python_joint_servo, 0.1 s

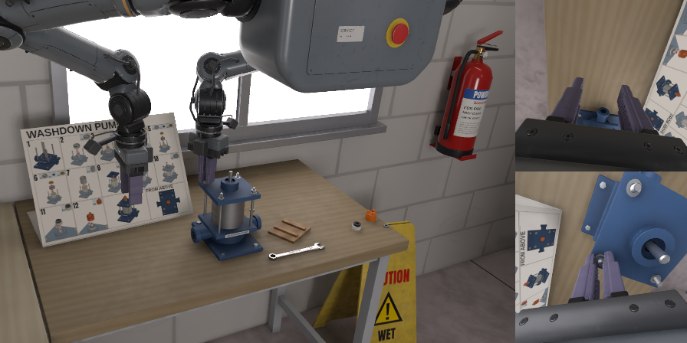R joints 59 2 -94 71 -75 -28 34, 398 44 953, 0 0 -100, -84 -54 0, 12. L joints 67 57 -107 118 -62 -27 56, 312 269 987, 0 0 -100, 100 0 0, 50. Torso joints 645. Base. Camera -747 577 1570, 78 -47 -42, -48 -87 9
right.servo_j([1.032, 0.027, -1.638, 1.241, -1.305, -0.480, 0.596])
right.gripper.move(0.012)
left.servo_j([1.173, 0.997, -1.872, 2.058, -1.082, -0.477, 0.971])
left.gripper.move(0.050)
torso.move(0.645)
base.move(0.000, 0.000, 0.000)

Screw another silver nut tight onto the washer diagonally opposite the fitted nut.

right.servo_j([1.026, 0.028, -1.629, 1.235, -1.307, -0.487, 1.057])
right.gripper.move(0.007)
left.servo_j([1.173, 0.997, -1.871, 2.056, -1.081, -0.477, 0.970])
